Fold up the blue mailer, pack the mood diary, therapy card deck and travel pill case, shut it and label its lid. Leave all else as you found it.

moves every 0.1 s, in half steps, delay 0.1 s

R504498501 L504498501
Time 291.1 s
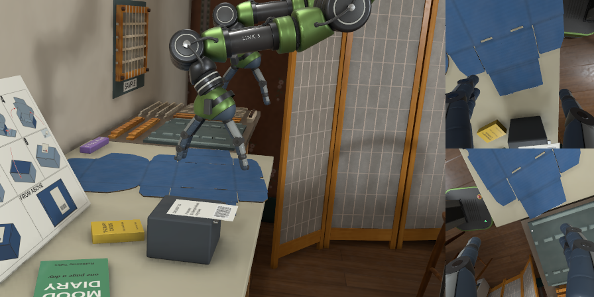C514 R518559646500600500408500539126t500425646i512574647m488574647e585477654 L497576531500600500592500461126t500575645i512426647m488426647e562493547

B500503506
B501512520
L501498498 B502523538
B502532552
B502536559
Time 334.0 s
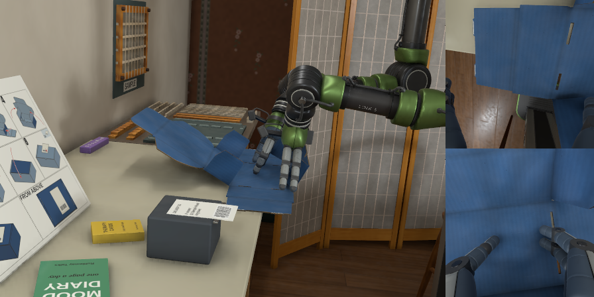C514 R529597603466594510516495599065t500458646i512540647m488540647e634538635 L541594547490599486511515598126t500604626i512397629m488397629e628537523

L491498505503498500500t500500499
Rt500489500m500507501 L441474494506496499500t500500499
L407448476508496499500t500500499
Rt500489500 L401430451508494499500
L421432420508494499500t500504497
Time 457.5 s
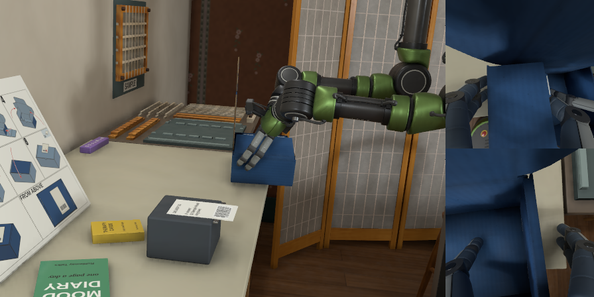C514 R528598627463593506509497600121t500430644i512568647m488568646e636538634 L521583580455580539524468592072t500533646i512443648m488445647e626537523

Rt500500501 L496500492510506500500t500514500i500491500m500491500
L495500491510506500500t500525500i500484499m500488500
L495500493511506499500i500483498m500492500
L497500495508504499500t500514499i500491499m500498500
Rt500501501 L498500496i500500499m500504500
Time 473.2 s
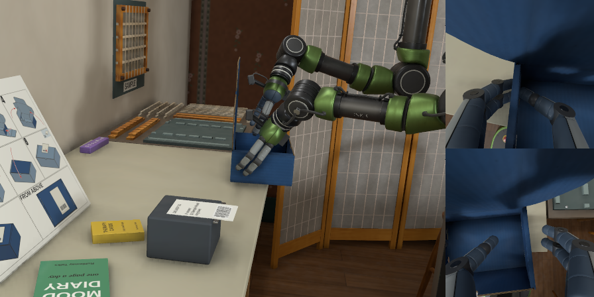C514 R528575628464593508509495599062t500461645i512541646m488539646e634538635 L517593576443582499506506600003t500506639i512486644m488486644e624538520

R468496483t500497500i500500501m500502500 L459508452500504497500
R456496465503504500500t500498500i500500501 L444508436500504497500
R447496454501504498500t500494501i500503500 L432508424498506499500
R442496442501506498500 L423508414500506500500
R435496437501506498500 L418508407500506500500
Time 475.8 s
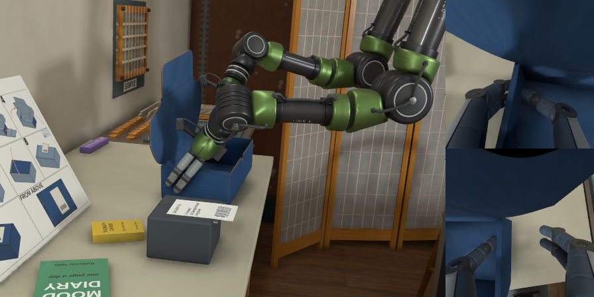C514 R496575595466593514518492598062t500461645i512540646m488541646e601533626 L477593536443582502517509598002t500508639i512488644m488489644e592536524

R500526497t500519496 L500512490485500503500
R501520498t500515496 L500512490488500503500
Rt500511497
Rt500508498 L500510490
R503502505t500505499
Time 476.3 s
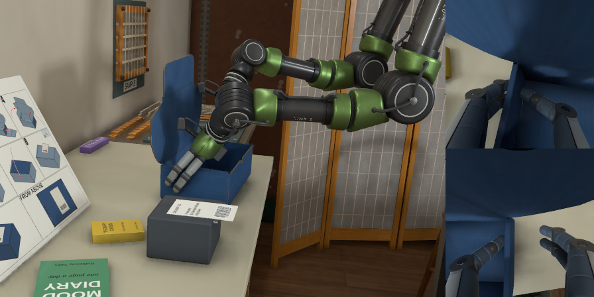C514 R495579593466593514519492598053t500470644i512540646m488541646e600533626 L477593536441580496516517597002t500507638i512488644m488489644e593536525

Rt500503500
Rt500501500
Rt500499500
Rt500498500
Rt500497500
Rt500497500 Li500518491m500517491
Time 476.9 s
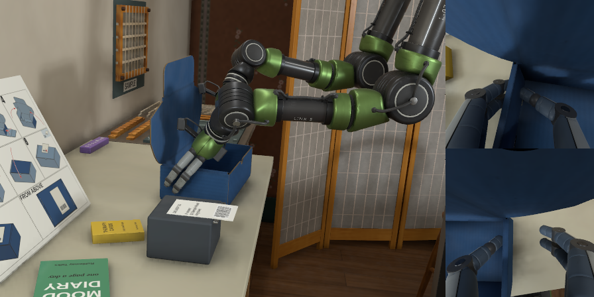C514 R495580593466593514519492598059t500464645i512540646m488541646e600533626 L477593536441580495516518597002t500507638i512487645m488488645e593536525

Rt500497500
R501498498t500497500
R497492490t500497501
R497486485t500497501 L502510497498498499500
R499484492 L502510497497494498500
R502482504t500499500 L504510498496490499500
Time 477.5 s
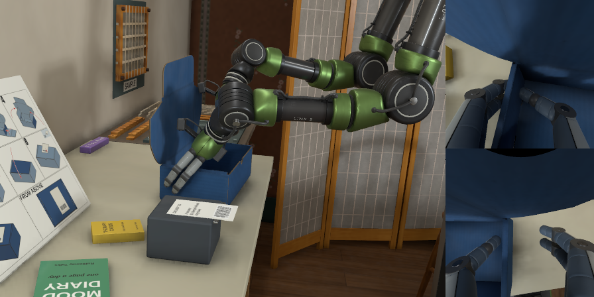C514 R495578592466593514519492598064t500459646i512540646m488541646e600532625 L477593535440580495516518597002t500506638i512487645m488488645e593536525

R503482512 L503512500493486499500
R505482517 L504512501492484501500
R506482515 L504512501492484501500t500485493i500520490m500519490
R505484514 L506512499493486499500
R503490510 L504512498
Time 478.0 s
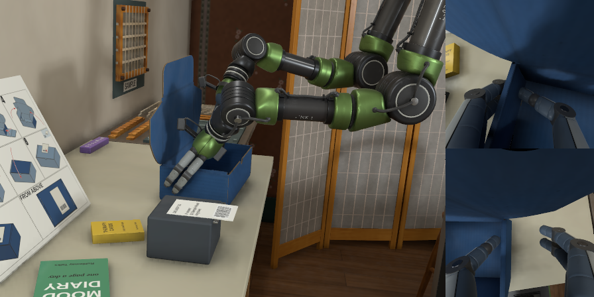C514 R496575594466593514518492598065t500459646i512540646m488541646e601533626 L477593536440579485506523597002t500505638i512487645m488486645e595536526

L505512497498494499500
Lt500487494m500521489
hold
hold
R532502502500512500500
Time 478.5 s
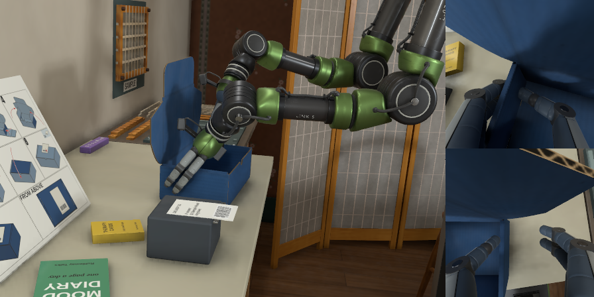C514 R496574595466593514519492598065t500459646i512540646m488541646e601533627 L477593536441578482503525597002t500505638i512487645m488486645e595537526

R556506503499524502500
R556516503499522502500
R534522502499514502500
R513526500
R503524500 L504512495502500497500
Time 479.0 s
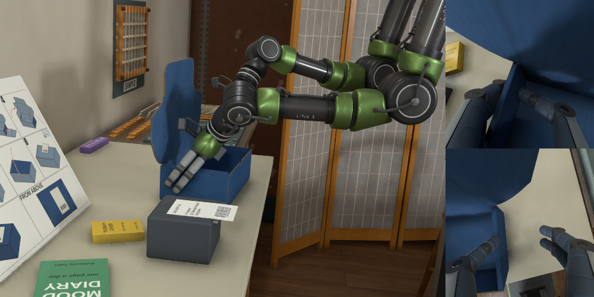C514 R504577596467593517529493595065t500459646i512540646m488541646e609535628 L477593536440578482503525597002t500505638i512487645m488486645e595536526

R493516502500496500500 L504512495507504495500
R484512508501492498500 L502514494511508493500
R475510513501488498500 L503514492516512492500
R465508516503484500500 L503514492517514491500
R464508517503484500500 L503516492517514491500
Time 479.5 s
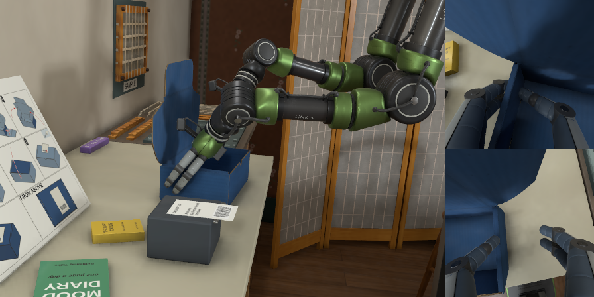C514 R501578597466593514525494597065t500458645i512540646m488541646e607535628 L477593535441580489508519598002t500506638i512487644m488486645e594536526

R466508514503486500500 L503516492516512492500
R477510510 L502518494513510503500
R488512506 L505522494510506510500
R495514503504500498500t500501501 L504524495506502518500t500483491i500518492m500517492
R498518503 L504528495505500519500
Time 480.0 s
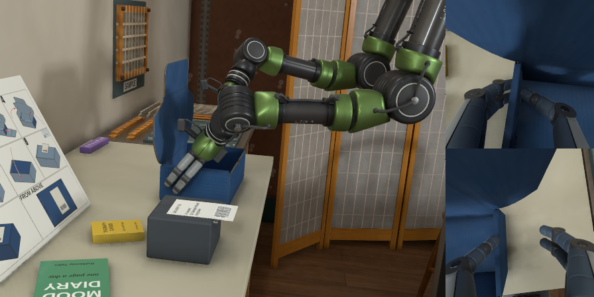C514 R496578598465593511517495598066t500457645i512540646m488541646e602533628 L477593535438578501515511598003t500507639i512487644m488488644e594536524

R498520503 L502530497505500519500
R498524503t500502501 L502532497504500518500
L501534496504500518500
R498526503 L501536496503500515500
L501536496503500512500
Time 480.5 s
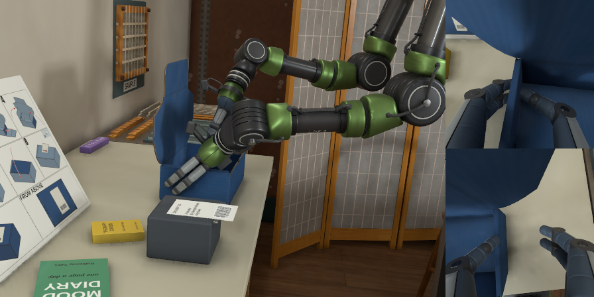C514 R496578598464593510517496598065t500458645i512540646m488541646e602533628 L477594535427568503513511599002t500506638i512487645m488487643e599537524

R496528505 L501536496503500510500
hold
L498534496502500501500
hold
hold
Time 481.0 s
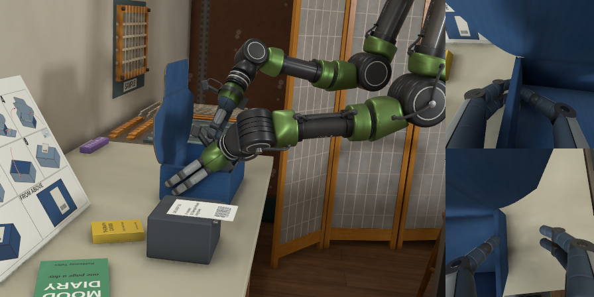C514 R496579598464593509517497598065t500458645i512540646m488541646e602533628 L477594535422563503513511599002t500506638i512487645m488487643e600537524

hold
R498522503 L498534496504500501500
R496518502 L499534494503500505500
R496514502t500502501 L499536494504500508500
R496512502 L499536494504500508500
R496508499 L499536494504500508500
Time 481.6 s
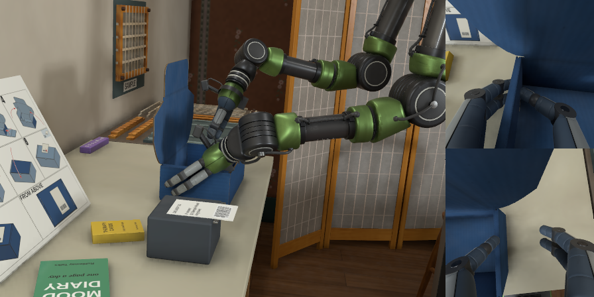C514 R496578598464593510517496598066t500458645i512540646m488541646e602533628 L477594535420559503512510599002t500506638i512487645m488487643e602538524

R496506499t500503501 L501536496504500508500
Rt500504501
hold
hold
Rt500504500
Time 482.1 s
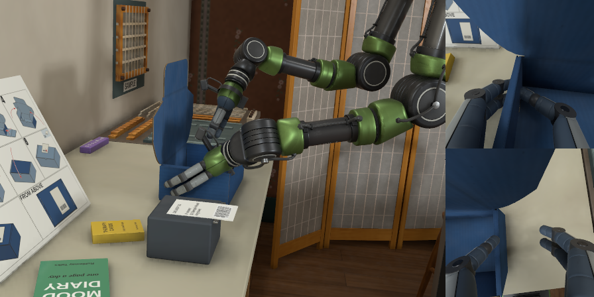C514 R496578598465593511518494598066t500457646i512540646m488541646e602533628 L476594535417556504511510599002t500506638i512487645m488487643e602538525

hold
hold
Rt500505500 L501536498505502507500
L501536498506502512500
Rt500505499 L502538497505502517500
L502538497505500517500
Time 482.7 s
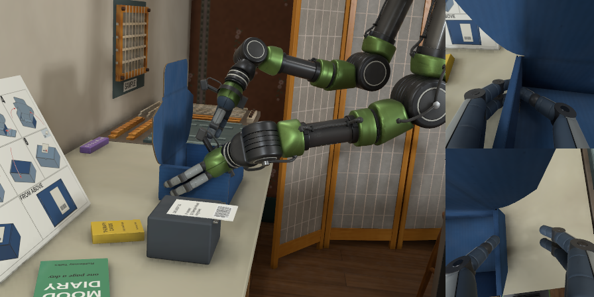C514 R496578598465593512518494598066t500458646i512540646m488541646e602533628 L476594535415553505512510599002t500506638i512487645m488487643e603538524

L502538497505500514500
hold
hold
Rt500507499
hold
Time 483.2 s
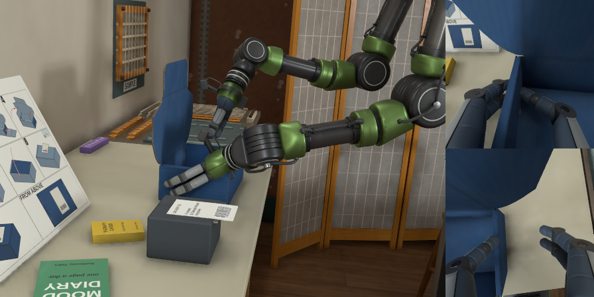C514 R496578598465593512518494598067t500457646i512540646m488541646e602533628 L476594535414551504513513598003t500506638i512486645m488488643e603538524

L503538500
Rt500508500 Lt500491496i500510496m500509497
L503538500513498513500t500499500i500501500m500501500
Lt500501500i500499500m500499500
Rt500508500 Lt500502500i500497500m500497500
Rt500508500 L506534499513498503500t500502500i500497500m500497500
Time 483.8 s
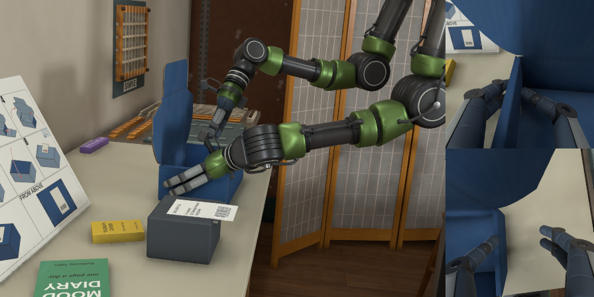C514 R496578598465593512518494598066t500457645i512540646m488541646e602533628 L476594535413550504513514598006t500509639i512485645m488487643e603538524

Rt500508500 L508528499512500484500
Rt500508500 L508518499513502470500m500499500
L506502499511506463500
L501484496506510464500
L503474492503510457500m500501500
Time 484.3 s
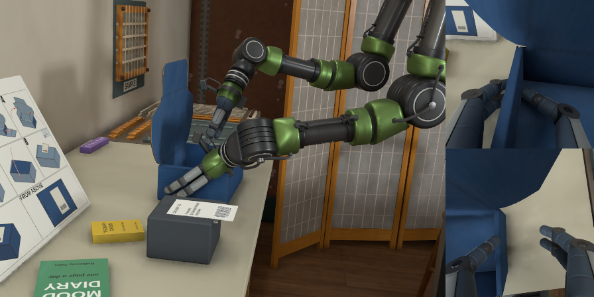C514 R496578597465593511517494598064t500459645i512540646m488541646e602533628 L477597535423564506514508599011t500511639i512483645m488484643e600538524

L507476491501508460500t500499500
L507484491502508471500m500505499
Lt500498499m500507498
Li500503499m500509497
Lt500497499i500504499m500510497
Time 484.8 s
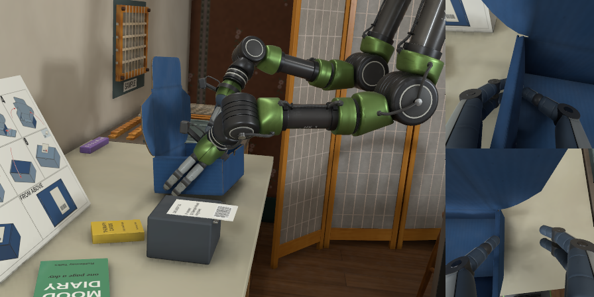C514 R495577597465593510518496598066t500458645i512540646m488541646e602533628 L477594535438578506518506598015t500511639i512480646m488479645e594536524

R507516508 Li500505498m500511496
L504500495t500497499m500512496
R503510505 L508506496i500505498m500513496
R502504501t500509500 L512512497i500505498m500514495
R500502500 L518516496i500506498m500514495
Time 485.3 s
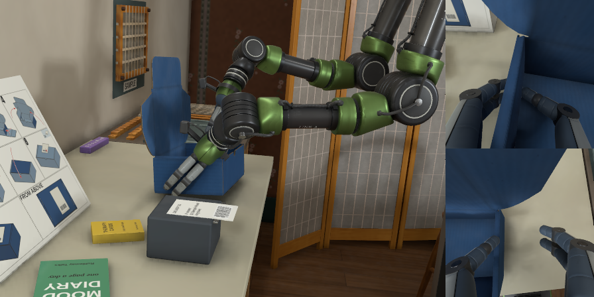C514 R495577597465593511518496598066t500458645i512540646m488541646e602533628 L478594535438578506518507598014t500510639i512480646m488480645e595536524

R500502503 L521514499m500515494
R502500507 L524508499m500515494
L524498499i500507498m500516494
R503502510 L520486498t500498499
Rt500503500 L514480498i500504499m500514494
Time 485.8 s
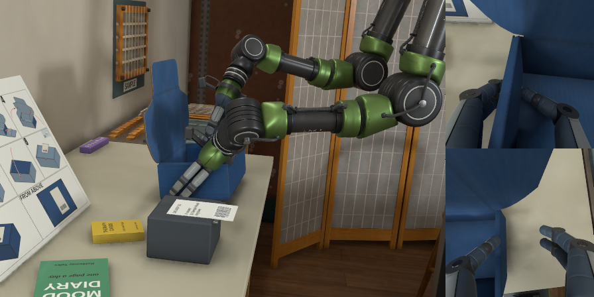C514 R495577597466593512517494598060t500464645i512540646m488541646e601533628 L481596534439579507518506598008t500510639i512484644m488487643e597537524

Rt500496500 L508484499t500498498i500498501m500511495
Rt500495500 Li500496501m500510495
Rt500494500
Rt500494500 Lt500498499
Rt500494500 L502498501503500500500
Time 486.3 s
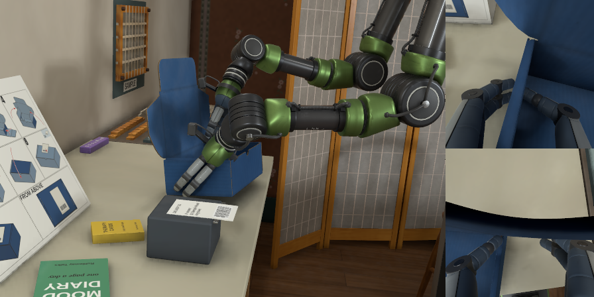C514 R495577598466593513518493598062t500461645i512540646m488541646e601533628 L483594534440580509520504598009t500510638i512483645m488486643e598537524

Lm500510495
L502498501
Lm500509496
Lt500497500
R503498502t500501500 L504496501
Lm500508496
Rt500502500
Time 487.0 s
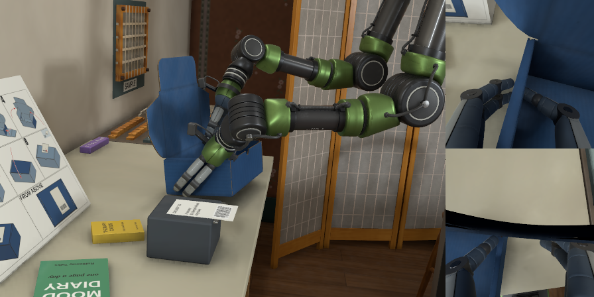C514 R495577598466593513518493598067t500456645i512540646m488541646e601533628 L483594534440579509520504598009t500510639i512483645m488486643e598537524

L502496501t500498499
Rt500503500
Lm500508497
Lm500507497
R506490499t500503500 L503498500502498501500
R512474497 L503498500502494504500
R515466497t500503500 L500498500502490507500
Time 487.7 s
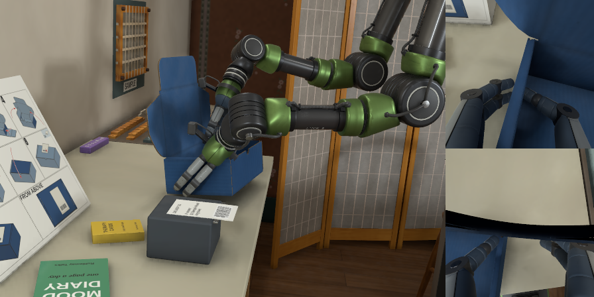C514 R495576598466593513518493598065t500458645i512540646m488541646e601533628 L483594534440579509520504598009t500510639i512483645m488486643e598537524

R511474499 L497500500504484511500
R506486502t500500501 L496502499503478515500m500506497
R501496506499502502500t500499500 L496504499505474517500
L497504500505476517500
R499498504 L497506500503482512500t500499499m500506498
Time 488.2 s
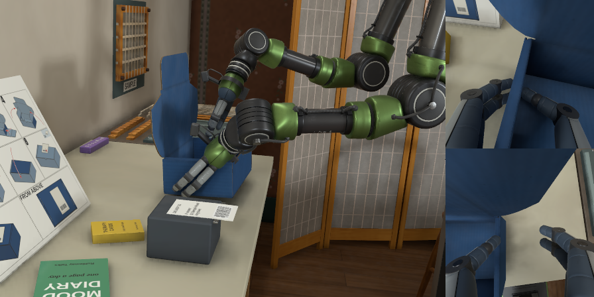C514 R497572598466593513518493598064t500459646i512540646m488541646e602533628 L481594534432574502506503600009t500510639i512483645m488486643e603538525

L500508500501488511500m500505498
R502498501 L502510501
L502508501
hold
L502500501500500500500
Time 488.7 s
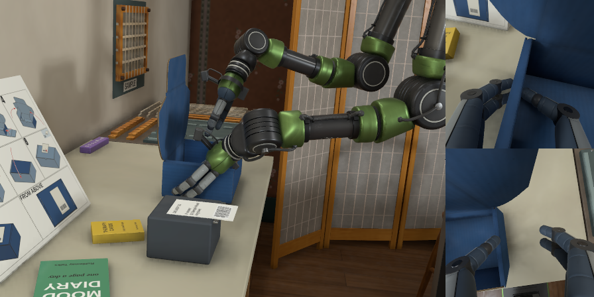C514 R496572598465593513518493598065t500459645i512540646m488541646e602533628 L481596533428570498499502600009t500510638i512483645m488486643e605538525

hold
Lm500504498
Lt500499500
Lt500503501i500495500m500500499
Lt500520505i500485501m500487502
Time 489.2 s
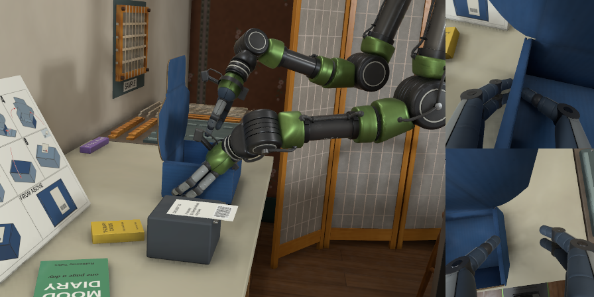C514 R496572598465593513518494598065t500459645i512540646m488541646e602533628 L481596533428570498499502600009t500510638i512483645m488485643e605538525

Lt500534507i500478502m500475503
Lt500538505m500472503
Lt500519503m500483502
Lt500504500i500495500m500494501
Lt500495500
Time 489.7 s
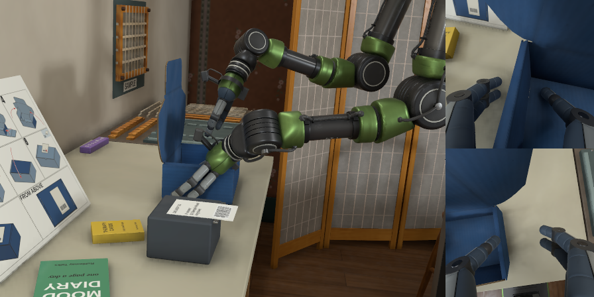C514 R496572598465593513518493598065t500459645i512540646m488541646e602533628 L481596533428570498499502600069t500546645i512462647m488459646e605538525

Lm500501500
Lt500498500
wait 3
L502496501
L502490501
L503480502
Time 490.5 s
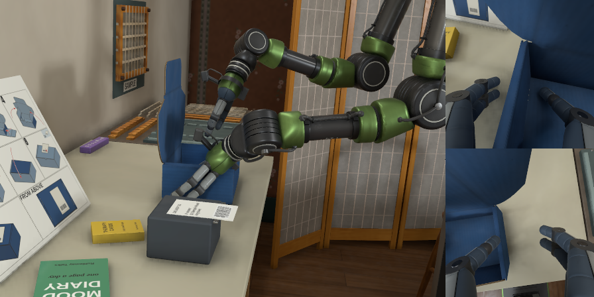C514 R496572598465593513518493598065t500459645i512540646m488541646e602533628 L481596533428570498499502600065t500542645i512460647m488460647e605538525

L507468501
L510458500
L508466499
hold
hold
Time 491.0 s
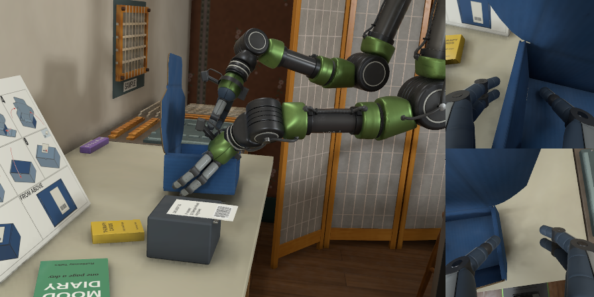C514 R496572598465593513518494598065t500459645i512540646m488541646e602533628 L482590533428570498499502600065t500542645i512460647m488460647e607538525

hold
hold
R504494462499498494500 L501506498
R509492423497498490500 L501516498
R511488392495496486500 L500526497
R513490383495496486500 L498528499
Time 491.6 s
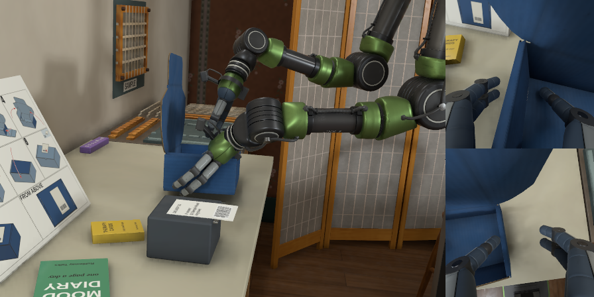C514 R497572591468594512518494598065t500459645i512540646m488541646e599532625 L482591533428570498499502600065t500542645i512460647m488460647e607538525

R514500381495496486500 L498524499
R515516387495496486500 L500516500
R513546409494496485500 L502508501
R508576435494496485500
R503600464494496485500
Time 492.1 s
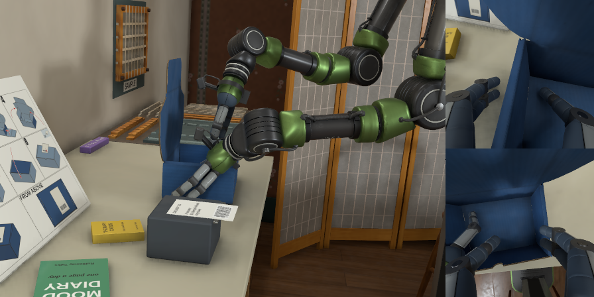C514 R499576568478597508514495599065t500459645i512540646m488541646e592528616 L481596533428570498499502600065t500542645i512460647m488460647e606538525

R498608483495496486500
R497594495
R499572502498498496500
R502548501
R503532502
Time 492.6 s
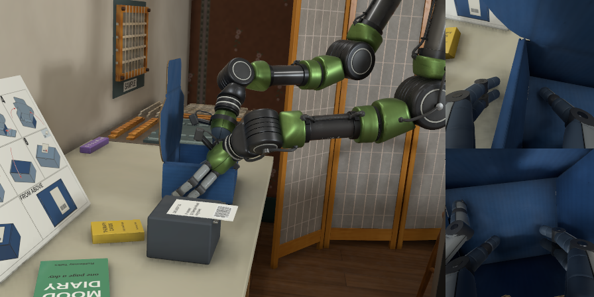C514 R498595564486599506512496599065t500459645i512540646m488541646e586524614 L481596533428570498499502600065t500542645i512460647m488460647e606538525

R503526502
R502528504
R502522504
Rt500497501m500500501
hold
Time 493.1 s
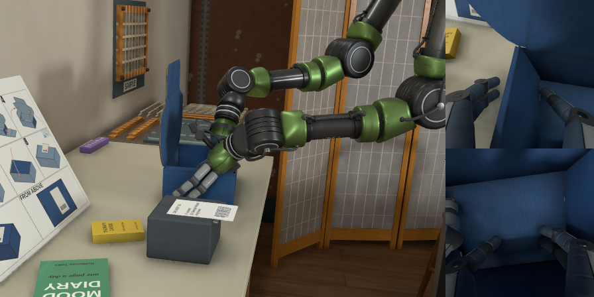C514 R498598564485599504511498599063t500461645i512540646m488541646e585524614 L482595533428569498499502600066t500542645i512460647m488460647e606538525

hold
Rt500496501
Rt500495502m500499502
Lt500499500
Rt500494502
L497502500
Rm500499501
Rt500493501
L498502499
